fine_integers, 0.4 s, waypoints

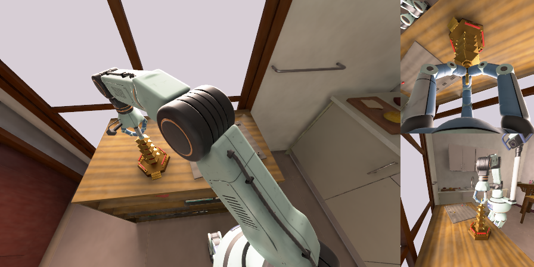R 454 430 250, 0 0 -100, 87 50 0, 5, tips 0 -11 131, 9 5 131, -9 4 131. Base. Head -6 50. Camera 46 202 715, 64 -7 -77, -11 -99 0
45384,43019,24992,15690,27212,-82,453,0,-1056,13130,927,498,13123,-870,431,13149,0,0,0,-1064,8720

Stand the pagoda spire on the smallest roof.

45382,43030,24383,15687,27210,-77,0,0,-963,13066,730,392,13011,-667,327,13029,-2,-2,0,-1066,8720
